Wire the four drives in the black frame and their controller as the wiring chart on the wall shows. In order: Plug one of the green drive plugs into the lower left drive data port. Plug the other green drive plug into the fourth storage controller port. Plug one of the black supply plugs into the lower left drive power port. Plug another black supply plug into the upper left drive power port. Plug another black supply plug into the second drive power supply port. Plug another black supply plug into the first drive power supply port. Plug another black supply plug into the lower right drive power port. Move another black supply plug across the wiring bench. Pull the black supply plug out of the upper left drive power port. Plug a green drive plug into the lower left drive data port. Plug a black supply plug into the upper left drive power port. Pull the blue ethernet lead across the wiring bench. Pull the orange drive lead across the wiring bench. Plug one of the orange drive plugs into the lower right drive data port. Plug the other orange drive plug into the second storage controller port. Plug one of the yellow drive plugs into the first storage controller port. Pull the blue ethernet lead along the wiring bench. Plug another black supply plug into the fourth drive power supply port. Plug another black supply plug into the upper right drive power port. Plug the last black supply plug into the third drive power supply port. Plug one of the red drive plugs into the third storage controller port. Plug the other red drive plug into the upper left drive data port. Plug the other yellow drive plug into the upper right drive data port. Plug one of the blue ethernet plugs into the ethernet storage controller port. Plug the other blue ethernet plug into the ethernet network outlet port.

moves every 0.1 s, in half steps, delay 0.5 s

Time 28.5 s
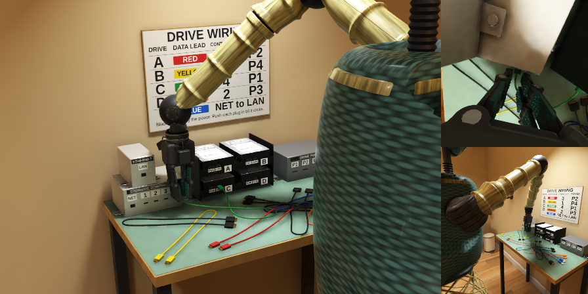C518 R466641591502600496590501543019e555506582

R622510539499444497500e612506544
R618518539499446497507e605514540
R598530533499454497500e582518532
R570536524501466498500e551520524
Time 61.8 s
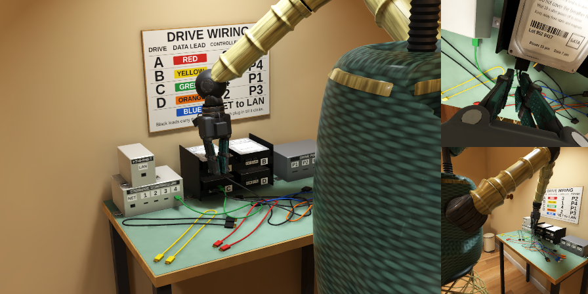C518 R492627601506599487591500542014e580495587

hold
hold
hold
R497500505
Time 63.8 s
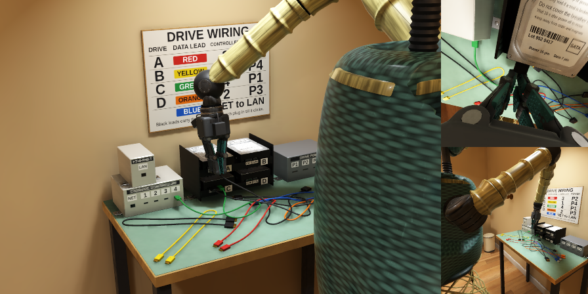C518 R491627602507599485591500542007e580498589

R501498498502500501500
R502498501e509502504
R500482500
R500468500
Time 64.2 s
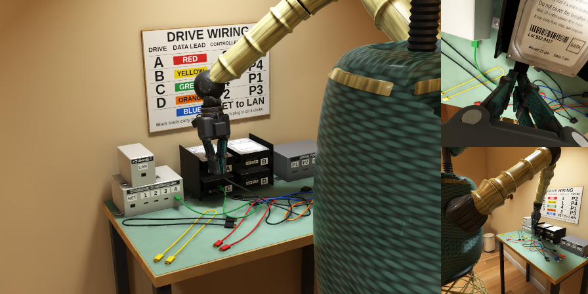C518 R492628602507599486591500542008e580496588

R498474499
hold
hold
hold
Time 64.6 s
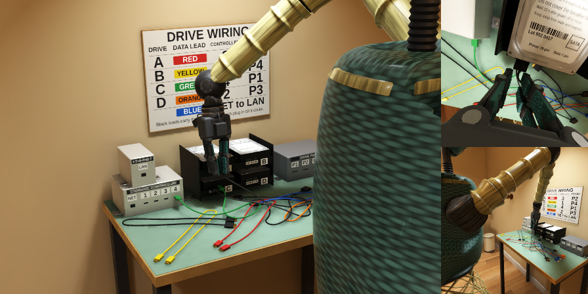C518 R492627601506599487591500542019e580496588

R518482490500506500500
R541468484502516501506
R574474496503536502500
R601492513504554501512e574454482
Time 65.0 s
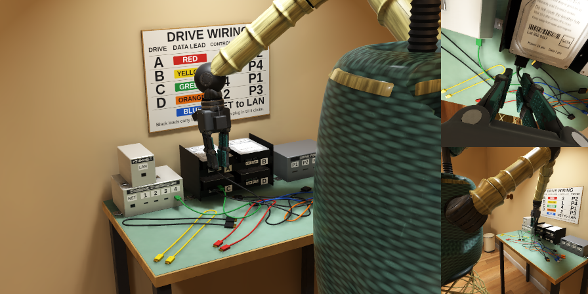C518 R492623601506599488591500542019e582494587

R612504530503562499500
R614508538503564499508
R611510539504564498500
R609514538504564498508e545470475
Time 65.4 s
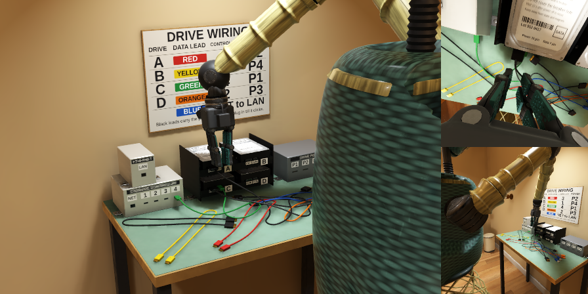C518 R496620600505599488593500537021e586489585

R605528540504560498500e534480484
R602546541505558496505e515490491
R587566535505550496500
R569582526504542498500
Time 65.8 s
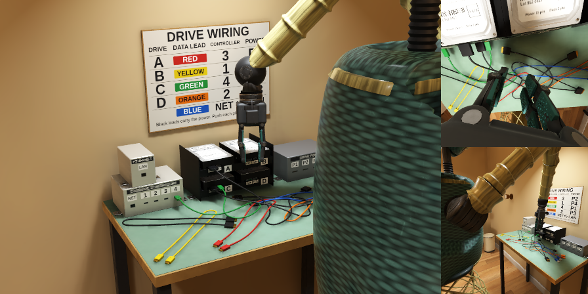C518 R519620605499599489600500494040e601480580

R546580518502528497500
R525570509502516497500
R512552503501508498500e471526522
R504534501501504498500e485520516
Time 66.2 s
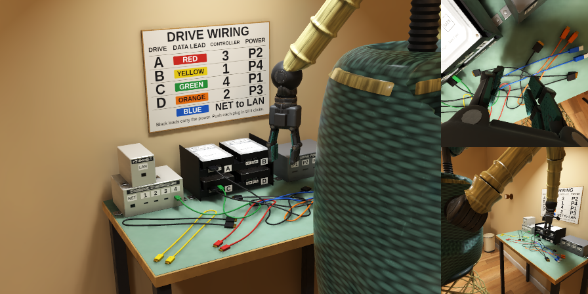C518 R542626614496600493587500450053e609476577

R503516499e490510508
R500504500
hold
hold
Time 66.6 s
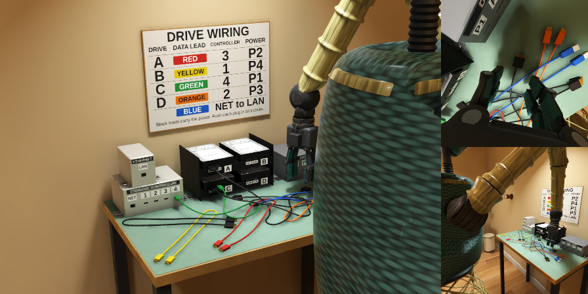C518 R553643618496600496573500432053e603481582

hold
hold
hold
hold
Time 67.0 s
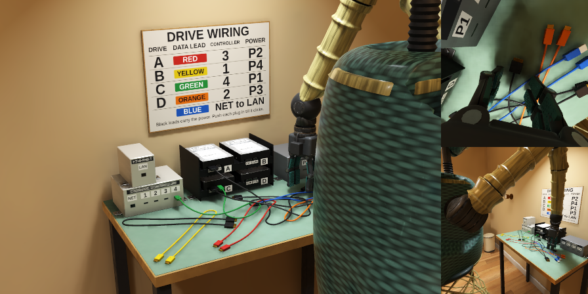C518 R554647618497600496572499430053e602484584

R499500502498500503477
R499502504491498511500
R501502506486498515500
R503502507486498515500
R499504504488498511500
R499508502494498506500
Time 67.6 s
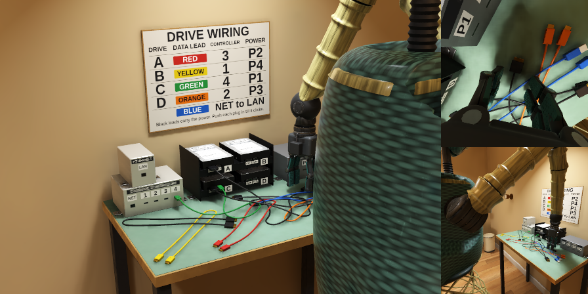C518 R554647618497600496572499430053e601484584

R497510501
R498510499
R499508497
R501506498
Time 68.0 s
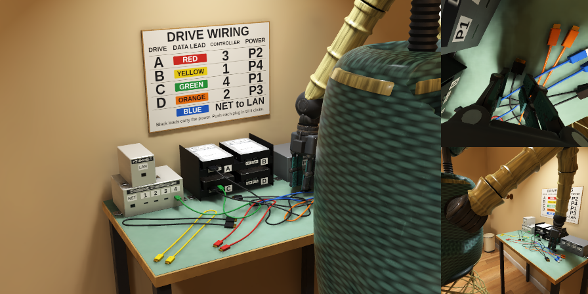C518 R554648619488599488573500431030e616490591

hold
hold
R500500500500500500485
hold
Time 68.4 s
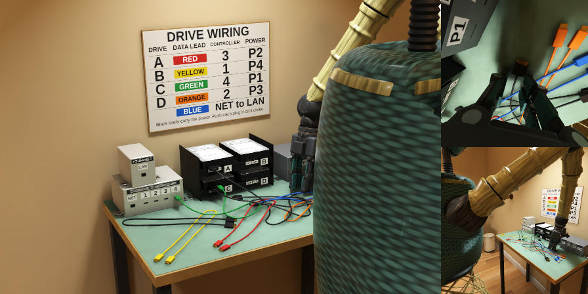C518 R554650619486598485573500432030e620494593

hold
hold
hold
hold
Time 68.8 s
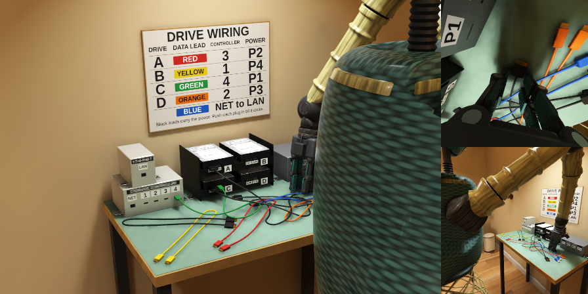C518 R554651619486598485573500432030e620494594

hold
hold
R502472501500492500500
R507448504501480498500
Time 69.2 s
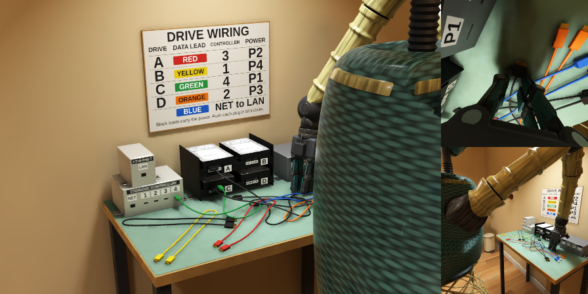C518 R554651619486598485573500432023e620494594

R520450513503456499500e545490489
R530472520504434498500e552514505
R536490526504424498500e547524512
R535496527504424498500e537524512
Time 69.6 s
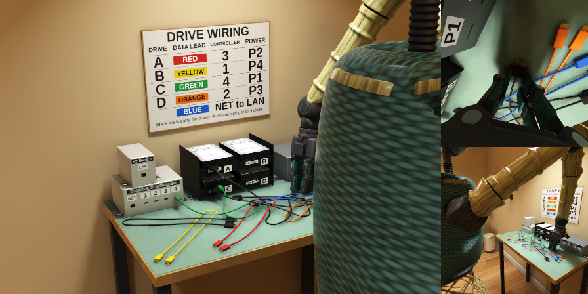C518 R554650619486598485574500432023e620494594

R532496528506422499500e535524513
R528498530507424500500e530522512
R521504533506436499500e520524513
R514510533504450501500
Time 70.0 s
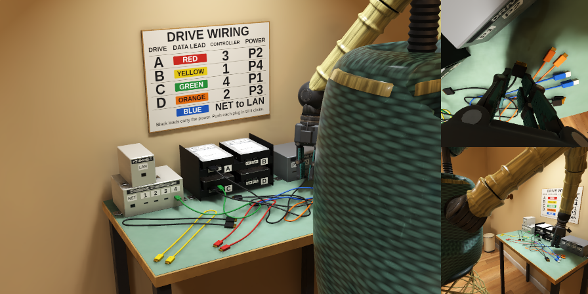C518 R559641623493598483594501465023e629493592

R504510531503466499500
R497510527503480499500
R496506514
R499500504502498501500
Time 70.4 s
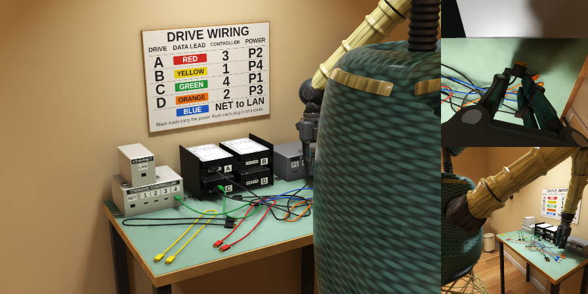C518 R566641629502599486598501521023e637498595

hold
hold
hold
hold
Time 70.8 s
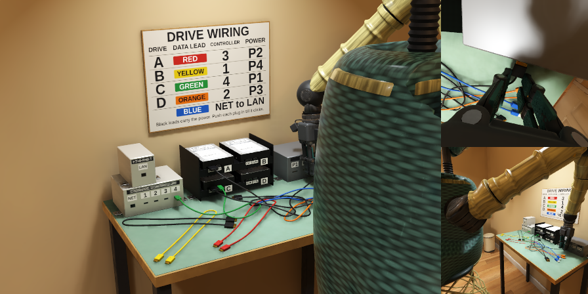C518 R567644636506599488591500542023e638503597

hold
hold
hold
hold
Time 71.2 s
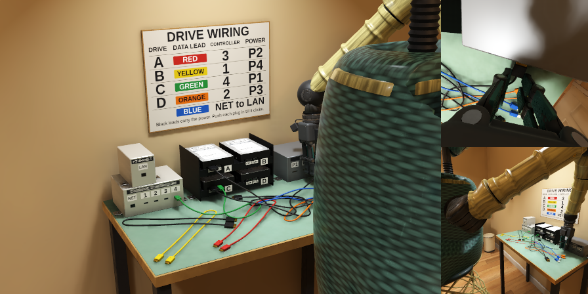C518 R567643636505599489591500542023e638503597

R497498505500498500500
R495498511
R495502511
R496504507
R495504504
R495504504
R497502505
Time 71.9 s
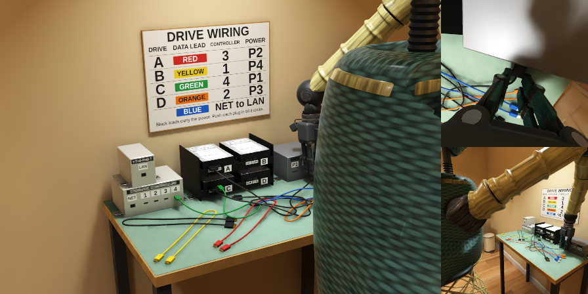C518 R567643637505599488590500543023e638503598

R497502508
R495500511
R492500512500500500500
R491498513
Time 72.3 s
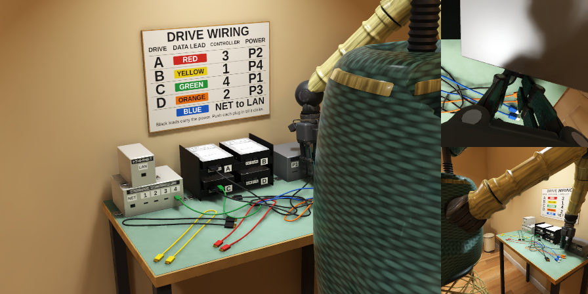C518 R566644638505599488590500543023e637504598

R492498516
hold
hold
hold
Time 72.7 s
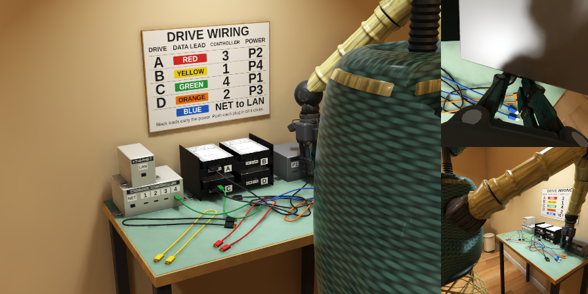C518 R566644639506599488590500543023e636505599

R497500505
R498500499503500502510e508498498
R498500499503500502506e508500498
R498498499502500501500
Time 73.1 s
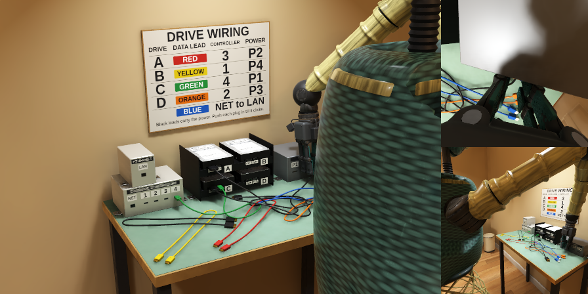C518 R565644640506599487590500543023e635505599

hold
hold
R500490500
R500480500
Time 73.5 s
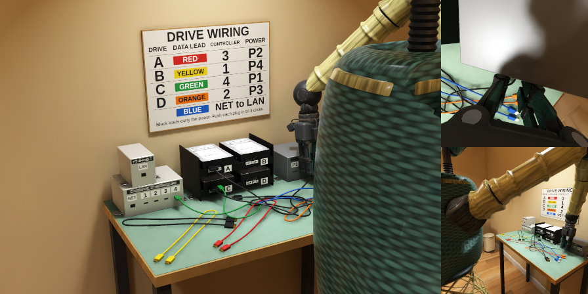C518 R565644640506599488590500543027e636505599

hold
hold
R498500499
hold
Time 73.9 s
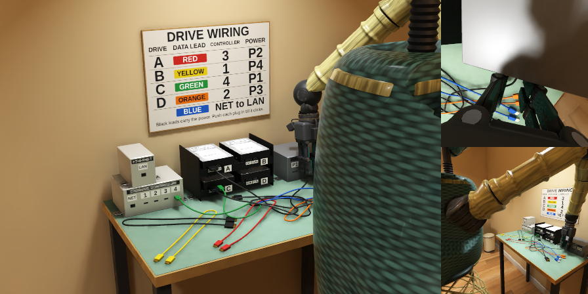C518 R565644640506599488590500543029e636505599

hold
hold
hold
R499498497
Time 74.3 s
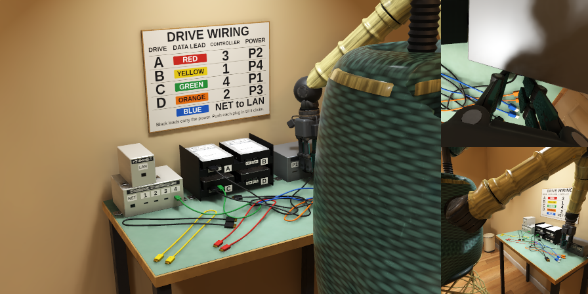C518 R565641640505599488590500543029e637504598

hold
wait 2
R501478484500496500500
R500454467500490500500
R481432449502478501500e514460471
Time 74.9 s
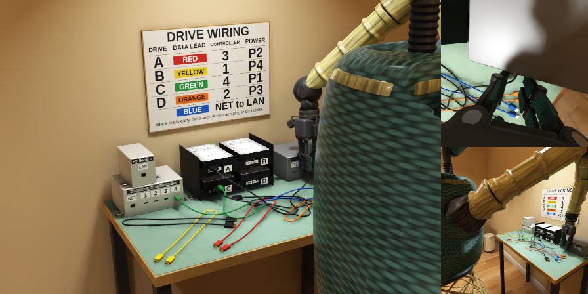C518 R565641640505599488590500543029e637504598

R455430437502462501507e500462474
R425450439502444501500e473474487
R404472447503434502514e446490503
R393488452503430502500e432504513
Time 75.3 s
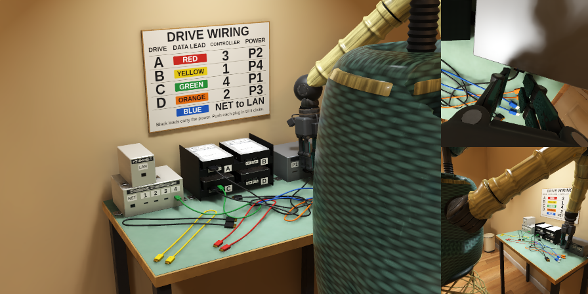C518 R565638637506599488589500545029e638502597

R389496454502430504506e428512515
R390512457499430504500e425522520
R393526459499430504505e420530524
R404552464501438506500e420542527
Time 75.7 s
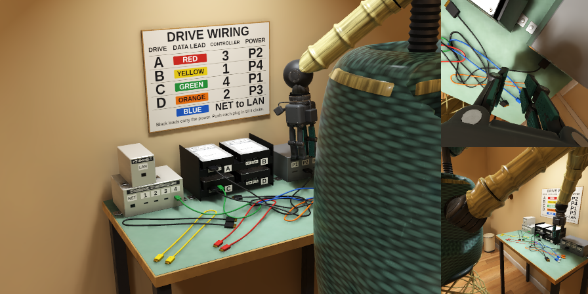C518 R553626625508599492570500572039e637494592

R418572468500448507500
R443576477499462504500
R469568489501478503500
R484552495501490503500
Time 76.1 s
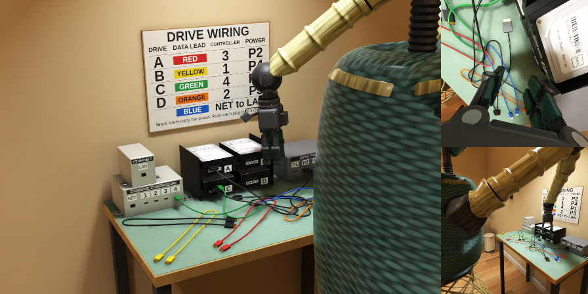C518 R530626615508600498524500597051e621496595

R495536497499496502500e491526513
R498518499
hold
hold
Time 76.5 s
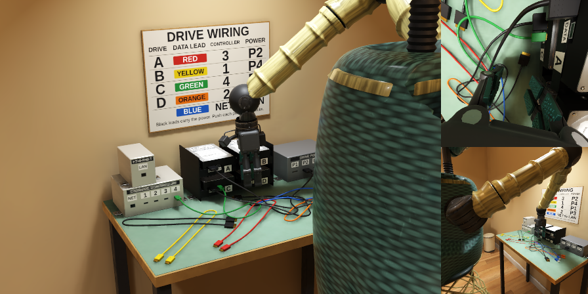C518 R515641610507600501489500599053e604505600

hold
hold
hold
hold
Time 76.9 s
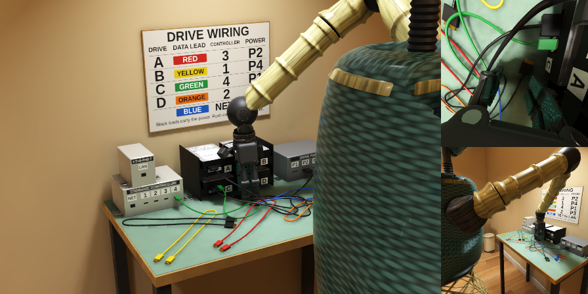C518 R513647609506600500486500599053e600511602

R500500500502500501480
R499502504503502502500
R499504509505502503500
R500504512508502503500
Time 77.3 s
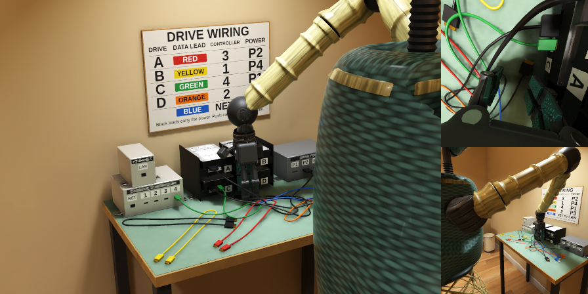C518 R513647609506600500486500599053e600511602

R499504509508502503500
R498506506
R499508502502502501500
R500510500
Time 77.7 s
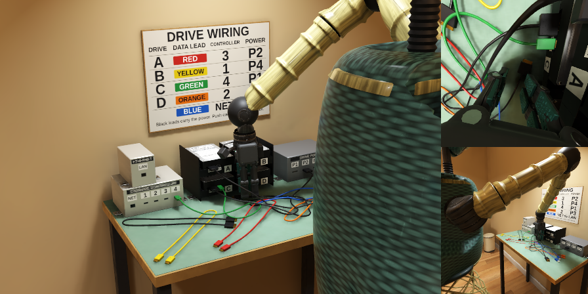C518 R513648610505600502487499599033e600510602

R500510500
R500508500
hold
hold
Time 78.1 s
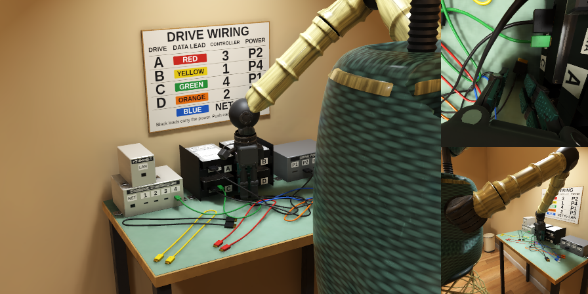C518 R513649612503600506488494599033e599509601

hold
hold
hold
hold
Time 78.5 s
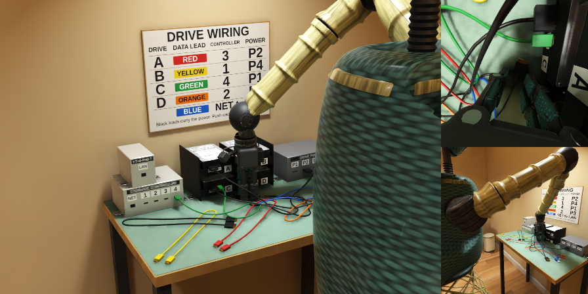C518 R513651612503600506489494599033e597510601

hold
hold
R500500500500500500489
hold
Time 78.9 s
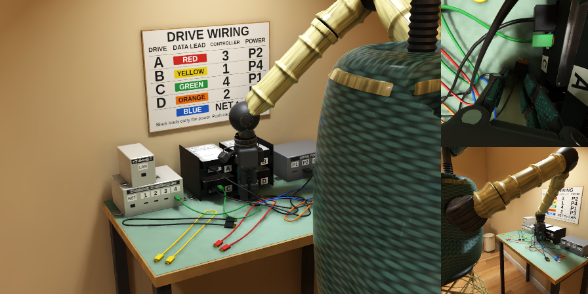C518 R513651612503600506489494599033e597510601

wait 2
R501500498500500500490
R501500498500500500490
R500500500500500500490
hold
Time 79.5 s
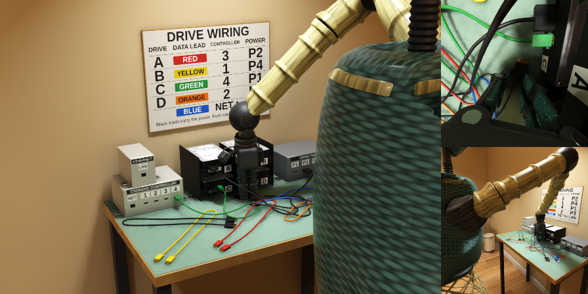C518 R513651612503600506489494599023e598510602

hold
hold
hold
hold
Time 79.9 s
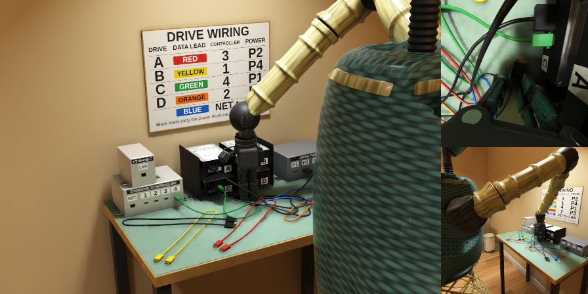C518 R513651612503600506489494599023e598510601

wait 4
R501476498
R503448495
R505418492500502500500e536456481
R511406490500506500500e549452477
R532414492498518499500e555450474
R554432494498534499500e562454474
R573460509497550501500
R583486526496562499500
